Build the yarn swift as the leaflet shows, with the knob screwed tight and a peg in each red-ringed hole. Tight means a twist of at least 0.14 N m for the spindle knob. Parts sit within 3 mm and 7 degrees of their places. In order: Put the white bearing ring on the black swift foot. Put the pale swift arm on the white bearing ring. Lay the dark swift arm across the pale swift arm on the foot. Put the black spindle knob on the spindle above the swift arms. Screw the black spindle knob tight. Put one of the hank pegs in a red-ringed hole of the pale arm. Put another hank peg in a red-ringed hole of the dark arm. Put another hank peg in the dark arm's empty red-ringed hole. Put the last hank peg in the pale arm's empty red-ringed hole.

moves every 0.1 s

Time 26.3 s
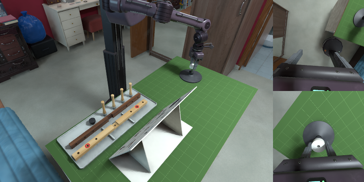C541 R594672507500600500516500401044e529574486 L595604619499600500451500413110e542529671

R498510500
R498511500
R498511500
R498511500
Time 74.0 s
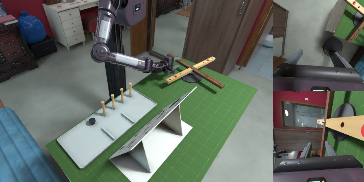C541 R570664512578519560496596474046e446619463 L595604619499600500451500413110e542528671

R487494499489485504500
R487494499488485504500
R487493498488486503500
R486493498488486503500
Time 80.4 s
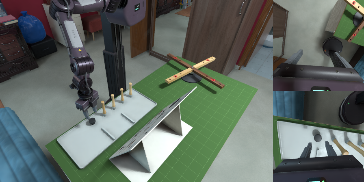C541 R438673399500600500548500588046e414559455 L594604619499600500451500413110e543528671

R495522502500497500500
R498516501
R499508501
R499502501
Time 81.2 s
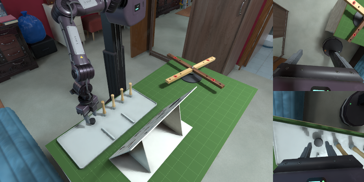C541 R436681399500600500546500589046e417562453 L594604619500600500451500413110e543528671

R500510501
R499512501
R500511501
R500508501500499500500
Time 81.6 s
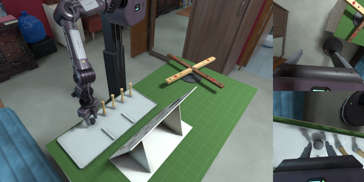C541 R437687399500600500546500589046e419564451 L594604619499600500451500413110e543528671

hold
R499500502
hold
hold
R500499501500500500460
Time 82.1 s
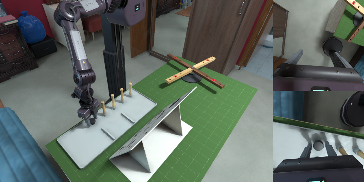C541 R436687399500600500545500589046e419564451 L594604619499600500451500413110e543528671

R500499501500500500460
R500499501500500500460
R500499501499500500460
R500499501499500500490
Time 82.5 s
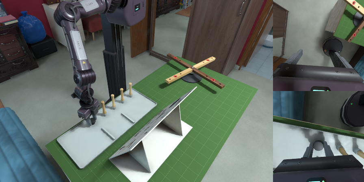C541 R436687399500600500545500589034e419564451 L594604619499600500451500413110e543528671

R499499501500500500490
R499499501500500500490
hold
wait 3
R500496501
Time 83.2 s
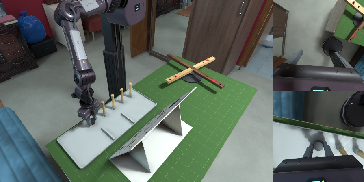C541 R436687399500600500545500589034e419564451 L594604619499600500451500413110e543528671

R500493501
R500489501
R500484501
R500480501
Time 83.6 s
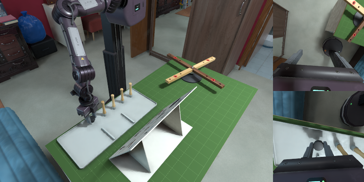C541 R436682399500600500545500589034e417562452 L594604619499600500451500413110e543528671

R499479502
R499482502
R499486501
R500492501
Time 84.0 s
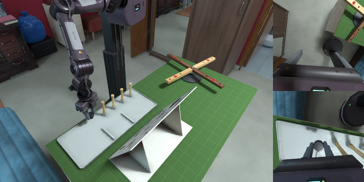C541 R436675399500600500545500589034e415559454 L594604619500600500451500413110e543528671

hold
hold
hold
R508499500500498500500
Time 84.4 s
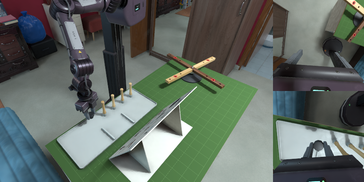C541 R437675399500600500545500589034e414559455 L594604619500600500451500413110e543528671

R519498498500495500500
R532496495500491500500
R543495493499488500500
R550496492499486500500
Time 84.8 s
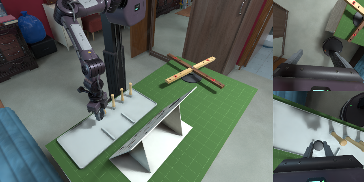C541 R453674396500600499531501595034e419562451 L594604619500600500451500413110e543528671

R552495491499485500500
R553494490499485499500
R553495490499485499500
R553495491499485500500
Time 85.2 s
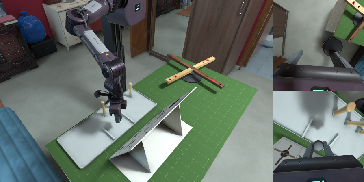C541 R477672392501600499507501600034e430571445 L594604619500600500451500413110e542528671

R553495493499485500500e539514488
R551495498499486500500
R550495504499486500500
R545497517499486500500
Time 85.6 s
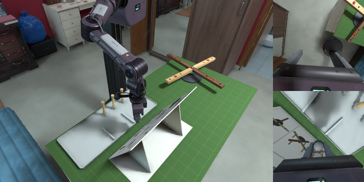C541 R500670392501600498485502599034e446576441 L595604619499600500451500413110e542528671

R541497527499487499500
R538498535500488499500
R537499540501488500500
R538499541501488500500
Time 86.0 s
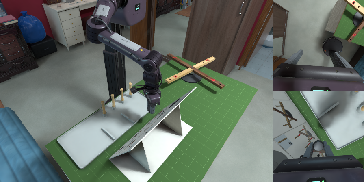C541 R517670407502600498466502594034e452578440 L594604619500600500451500413110e542528671

R538499540501488500500
R537499540501487500500
R537499541500487500500
R536499541500488500500e528505502
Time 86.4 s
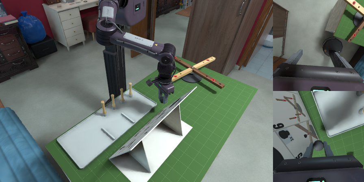C541 R532670423502600499451502587034e462580441 L595604619499600500451500413110e542528671

R536499541501488500500e533503503
R537499541501488500500e536501505
R537499540500488500500e538499507
R537499541500487499500e540494508
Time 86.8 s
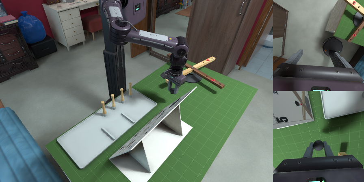C541 R551670443502600500433501575034e476581443 L595604619499600500451500413110e542528671

R536498541501487499500e540494511
R533496542500487500500e541493514
R531496543500486500500e542493517
R530494545500486500500e539489519
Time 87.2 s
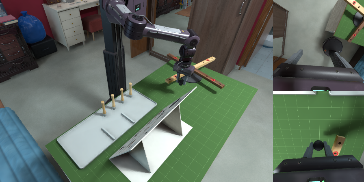C541 R566669462502600501419501559034e493577448 L595604619499600500451500413110e542529671

R528493545500486500500e540487522
R527492545499485500500e538488525
R527492546499485500500e539484530
R527492546500485500500e539484534
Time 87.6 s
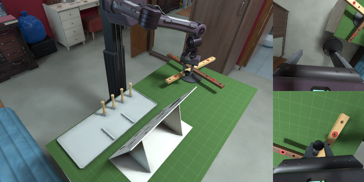C541 R579666483501600500408501539034e510571459 L595604619499600500451500413110e542529671

R528492545500485500500
R526494544500485500500e533492541
R524494542500486500500e530492544 Le503500499
R520498534499489500500
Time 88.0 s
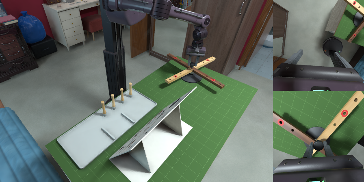C541 R591664502500600500402500518034e524566476 L595605619499600500451500413110e543528672

R513503524499492500500
R508503513
R502505505501498500500
R499504501
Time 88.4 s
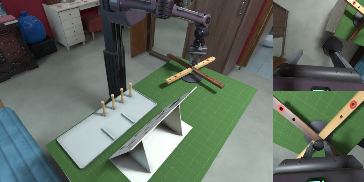C541 R595665507500600500401500512034e529568485 L595604619499600500451500413110e542529671

R498501500500500499500
R498499500
hold
hold
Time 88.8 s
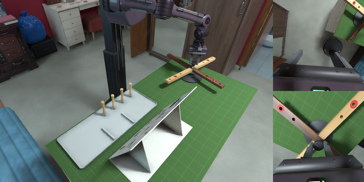C541 R595666507500600500401500512034e529568485 L595604619499600500451500413110e542529671

hold
R497500498
R497500497
hold
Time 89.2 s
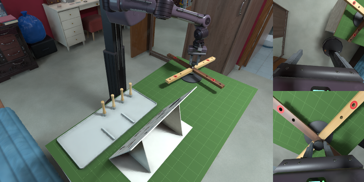C541 R594666507500600500401500512034e528568484 L595604619499600500451500413110e542529671

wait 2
R498500500
R498501500
R498503499
R498504499
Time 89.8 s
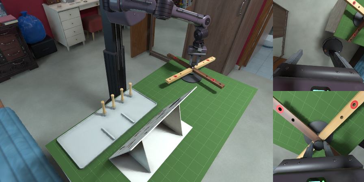C541 R594666507500600500401500512034e528569485 L595604619499600500451500413110e542529671

R498504499
R498503499
R498502500
R497502500500504500500
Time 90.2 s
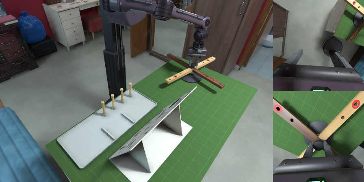C541 R594668507500600500401500512034e529570485 L595604619499600500451500413110e542529671

R497502500500522500500
R497502500500542500500
R497502500500551500500
R497502500500553500500e501509503
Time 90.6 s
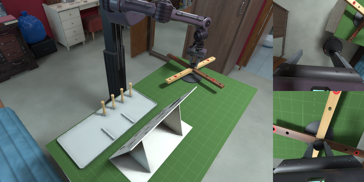C541 R594668507500600500420500560034e528573485 L595604619499600500451500413110e542529671

R497502500500553500500e500504503
R497502500500552500500e500504503
R497502500500552500500e502503504
R497502500500553500500e501500504
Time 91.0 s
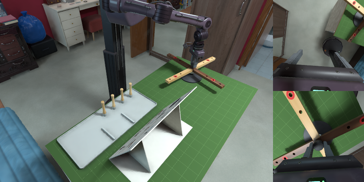C541 R594668507500600500488500599034e528574485 L595604619499600500451500413110e542529671

R497502500500553500500e502502504
R497502500500552500500e501503503
R497502500500552500500e500502503
R497502500500553500500e502503504
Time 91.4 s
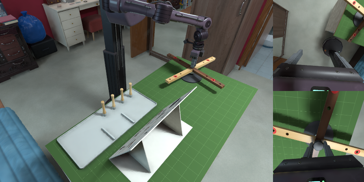C541 R594668507500600500563500578034e528574484 L595604619499600500451500413110e542529671

R497502500500553500500e502503504
R497501500500553500500e501503503
R497501500500553500500e501503503
R497501500500553500500e502502504
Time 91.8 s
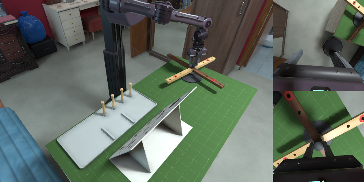C541 R594668507500600500600500509034e528574484 L595604619499600500451500413110e542529671

R497501500500552500500e502501504
R497501500500552500500e502502504
R497501500500553500500e502502504
R497501500500553500500e502501504
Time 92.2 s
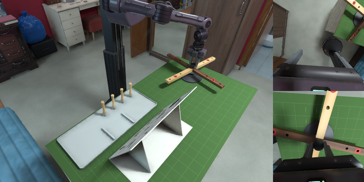C541 R594668507500600500576500435034e528574484 L595604619499600500451500413110e542529671

R497501500500553500500e502503504
R497501500500552500500e501503503
R497501500500553500500e502501504
R497501500500553500500e502501504
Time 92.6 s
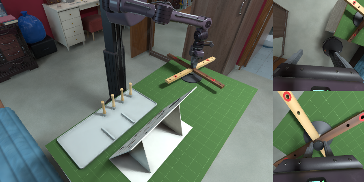C541 R594669507500600500506500400034e528574484 L595604619499600500451500413110e542529671

R497501500500553500500e502503504
R497501500500552500500
R497501500500552500500
R497501500500549500500
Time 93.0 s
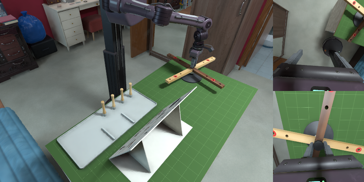C541 R594669507500600500440500420034e527577484 L595604619499600500451500413110e542529671

R497501500500530500500
R497501500500511500500
hold
hold
